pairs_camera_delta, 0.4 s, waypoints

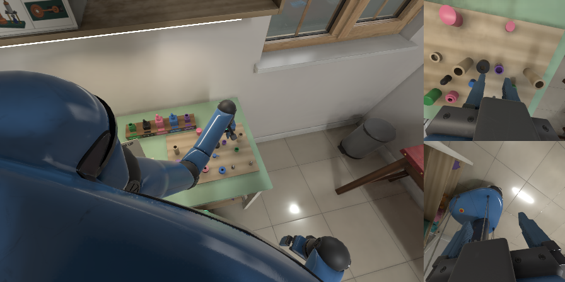R 304 398 647, 0 51 86, 82 49 -30, 94. L 58 -25 933, -2 48 88, 98 -17 11, 37. Base. Head 30 59. Camera 891, 0 -51 -86

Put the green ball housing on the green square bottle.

R: position x=+0 y=+0 z=+0 | L: position x=+74 y=+46 z=+8 rotation rx=-2.2 ry=+1.0 rz=-0.5 | base forward=+0 left=+0 turn_left=+0.0
